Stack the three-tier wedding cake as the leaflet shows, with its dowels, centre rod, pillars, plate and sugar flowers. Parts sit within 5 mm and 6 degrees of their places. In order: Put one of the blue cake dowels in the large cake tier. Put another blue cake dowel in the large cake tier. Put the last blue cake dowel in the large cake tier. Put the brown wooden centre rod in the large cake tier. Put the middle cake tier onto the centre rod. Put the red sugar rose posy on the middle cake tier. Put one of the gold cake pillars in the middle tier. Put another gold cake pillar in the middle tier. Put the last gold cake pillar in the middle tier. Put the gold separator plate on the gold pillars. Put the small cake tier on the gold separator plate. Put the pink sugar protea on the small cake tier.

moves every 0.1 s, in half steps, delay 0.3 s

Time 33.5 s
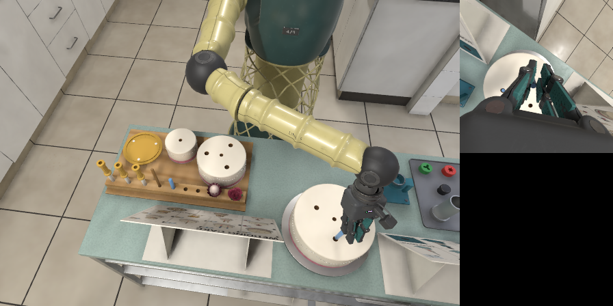C558 R580690305505595470402500483011e484641399

R503510499
R503520499
R501526498
R500530500e503522499
R499546502e503530499
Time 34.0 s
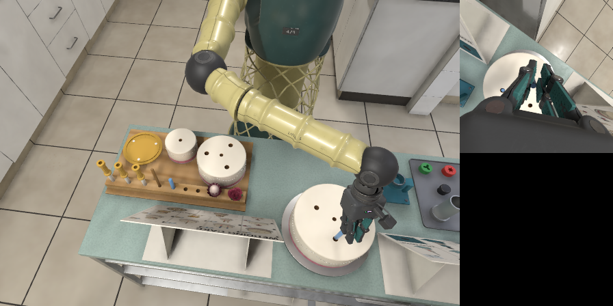C558 R580691305505595470402500483011e484641399

R502564501e504534500
R500570500e502536501
R500566500e499534504
R499552502e502526501
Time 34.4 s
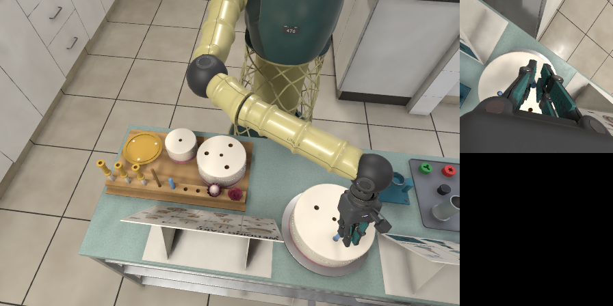C558 R580697305505595470402500483012e484645400

R501534503e502516501
R501516503e499512502
R500504500
hold
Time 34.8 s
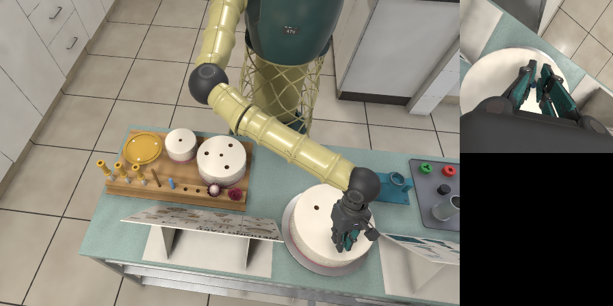C558 R580712305505595470402500483011e485652400

hold
hold
hold
R500500500500500500518
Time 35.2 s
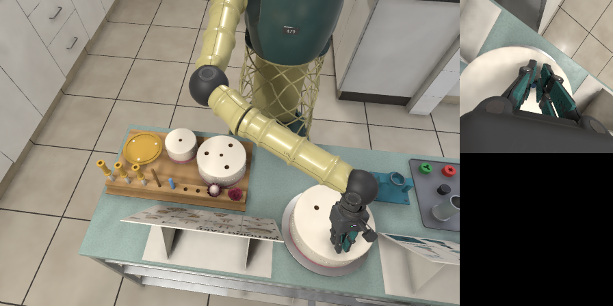C558 R580715305505595470402500483011e485654400

hold
hold
hold
hold
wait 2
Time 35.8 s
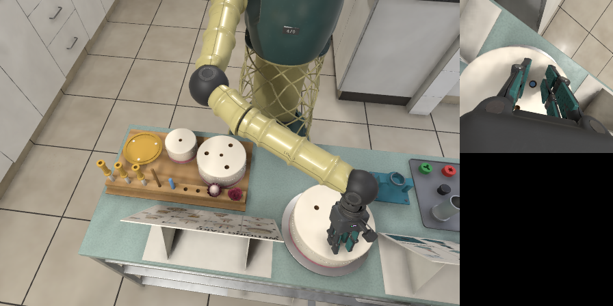C558 R580715305505595470402500483030e485654400

R489480517502504501500
R476464536502506501500
R456470560500508500500e425488516
R441492580500510500500e407500524
R434502588503510499500e401500530
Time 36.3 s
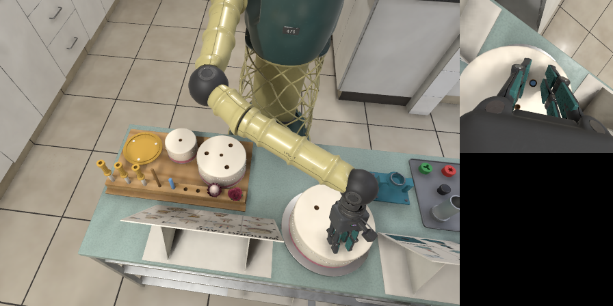C558 R579713306505595470401500484030e483653400

R433502586503510499500e406498533
R426502581502510501500e409498536
R419502576502510501500e412500539
R414502568504510501500e409502547
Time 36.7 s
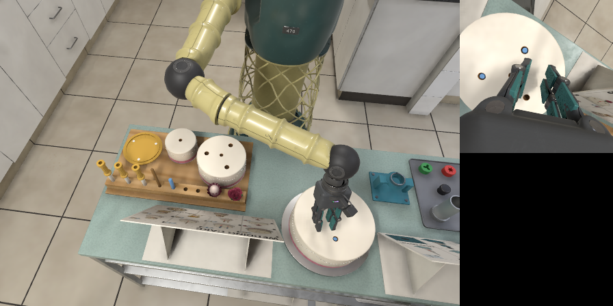C558 R567710322503595469400500490030e465651405

R407502559504512501500e410500551
R402502550502512501500e410498556
R398504542502510501500e413500559
R394502530502510501500e420496559
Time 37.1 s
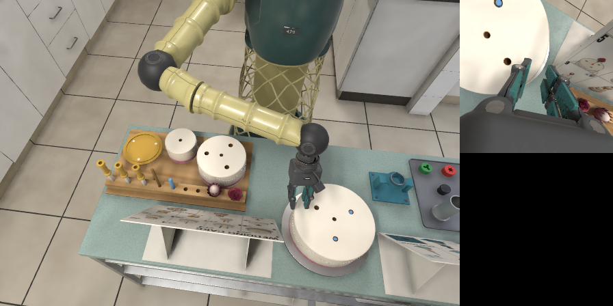C558 R553710337501595469400500497030e445651414

R393502523502512501500e426496559
R390502518502512501500e426498564
R390502513502510501500e433498564
R391502512502510501500e437494564
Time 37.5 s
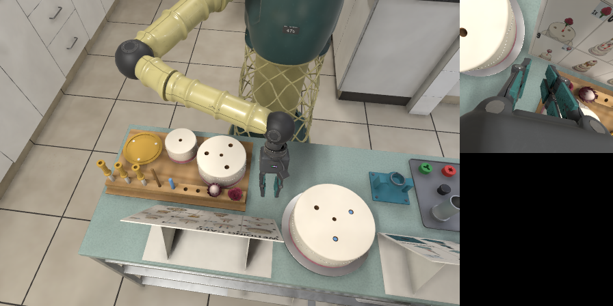C558 R528711347498595469400500506030e426650426

R392502512500510500500e441492565
R392502514500510500500e444496567
R392500512500510500500e449496566
R391502512500510500500e453498566
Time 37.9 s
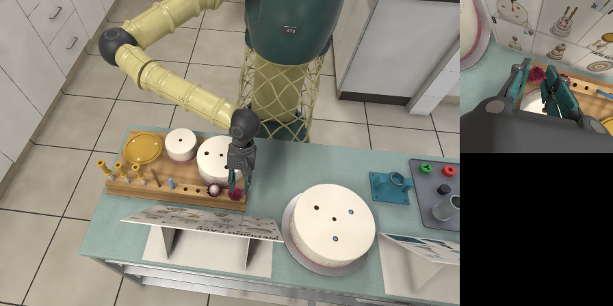C558 R504711350496595470401500514030e411649440

R392502512499510502500e455494566
R392502512499510502500e460496564
R392502512499510502500e462496565
R392504512500510500500e468500561
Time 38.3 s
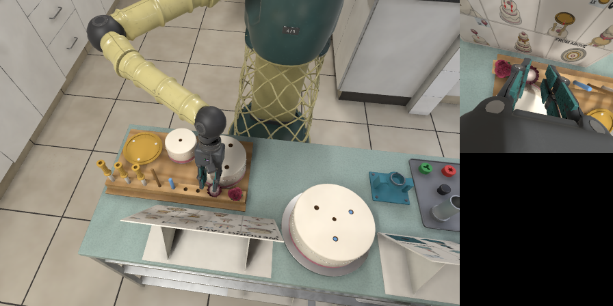C558 R480712353494595471402500522030e399649455

R403508512500510500500e472500556
R437526508500508500500e485506533
R473542504499506502500
R496532500
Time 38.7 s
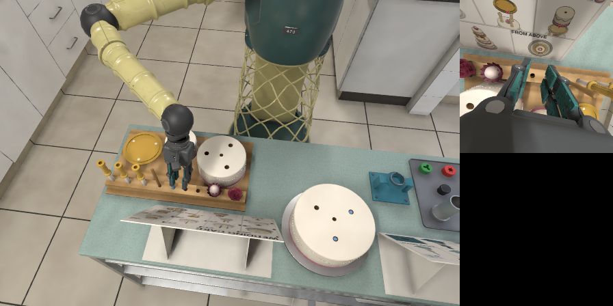C558 R456712356491595471404500529030e391648469

hold
hold
R502498501
hold
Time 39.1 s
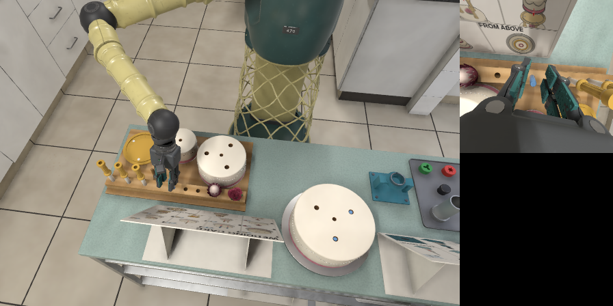C558 R447719357490595471406500533030e389650474

hold
R503498499
R504498500
hold
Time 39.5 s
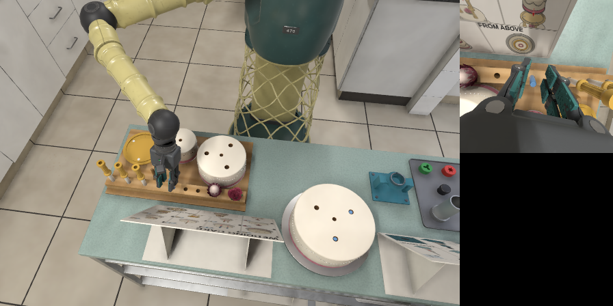C558 R447719357490595471406500533030e389650474

hold
hold
R500500500500500500470
hold
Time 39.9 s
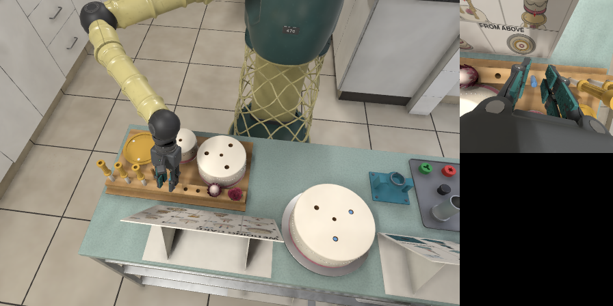C558 R448719357490595471406500533030e389650474

hold
hold
hold
hold
hold
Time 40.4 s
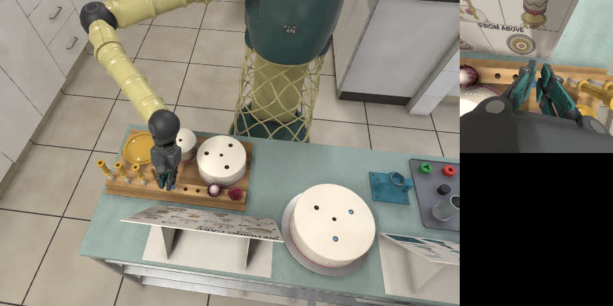C558 R448719356490595471406500533012e389650474

hold
hold
hold
R502498501
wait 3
R500472500
R502444501
R506424500500496500500e497476503
R516420498502492501500e503482493
R542424490502490501500
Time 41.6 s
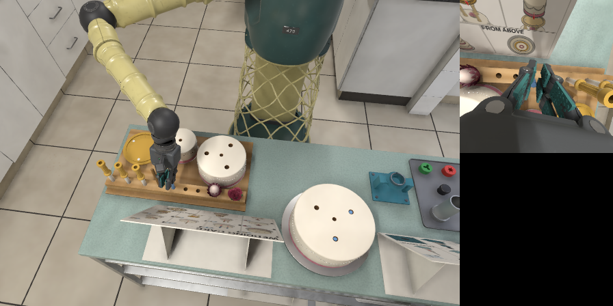C558 R448715356490595471406500533012e389649474

R571436482503488499500
R594460478502488501500e529488441
R606480476500488500500e537496433
R610490476500488500500e543496427
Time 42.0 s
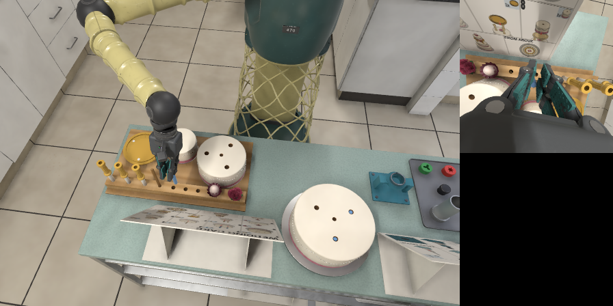C558 R454699355492595471404500527012e389643472

R610490476500488500500
R607490477500490500500
R609488478501490498500
R609492478501488498500e554508431
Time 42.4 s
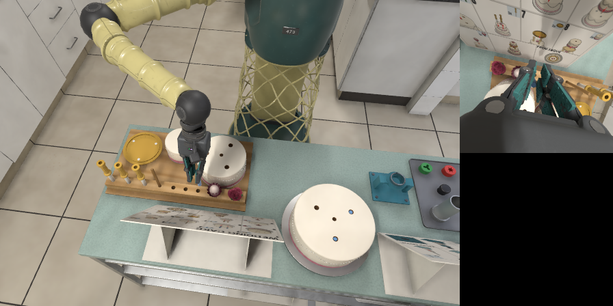C558 R477694350494595471402499518012e397641458

R609490478498488499500e556514432
R607492477498488499500e561504436
R607490477500488500500e566498435
R609490478500488500500e572498435
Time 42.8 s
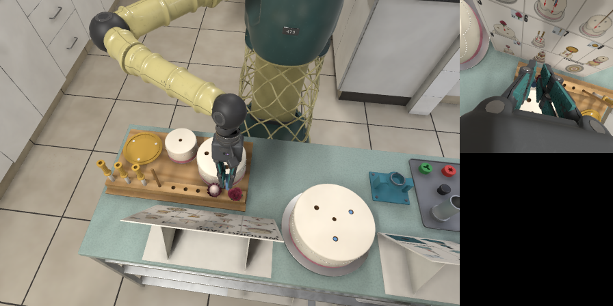C558 R497692346496596471401500511012e409639442

R610490476498488499500e572496440
R607490477498488499500e573496444
R609490478498488499500e579496445
R609490478498490499500e580492449
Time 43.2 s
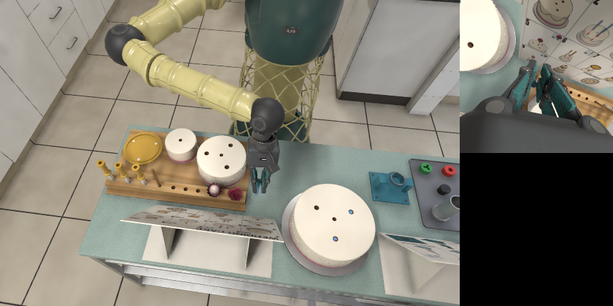C558 R524690340499596471400499501012e424640428

R607490477498490499500e583496451
R607490477498488499500
R605494478498488499500e584498459
R581508484498490499500e567510470
